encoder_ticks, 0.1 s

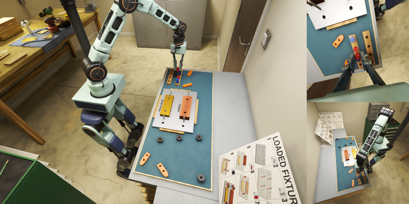R joints -46 37 -4 92 3 51 -49, 420 371 114, 0 1 -100, -100 0 0, 20. Torso joints 403. Base. Camera 550 -608 786, -23 66 -72, 96 25 -8
1521,2465,2003,3097,2085,2627,1493,20,403,0,0,2048

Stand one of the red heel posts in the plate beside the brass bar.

1567,2405,2003,3205,2079,2584,1447,11,403,0,0,2048
